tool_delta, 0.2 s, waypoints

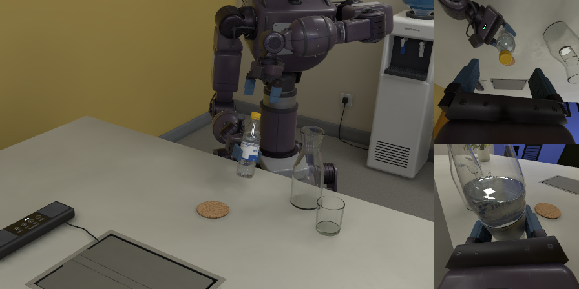R 123 820 1730, 30 3 -95, -93 -20 -30, 57. L 157 623 1773, -15 97 -18, 73 -2 -68, 94. Camera 918, 1 41 91, 100 -2 0

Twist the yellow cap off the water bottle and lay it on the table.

R501501500500500500497 L498499510500500500466
